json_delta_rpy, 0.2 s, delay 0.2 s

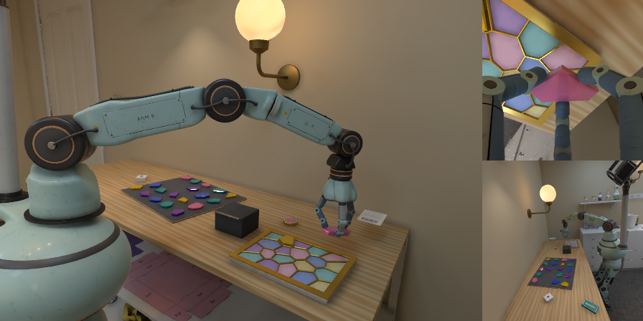R 498 -481 110, 0 -1 -100, 4 -100 1, 41, tips 0 -29 146, 24 14 146, -25 14 146. Base. Camera -320 -723 493, 79 57 -23, 59 -81 2

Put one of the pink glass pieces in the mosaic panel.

{"arm": {"position": {"x": 0.7, "y": -1.7, "z": -23.3}, "grip": 0.18}}
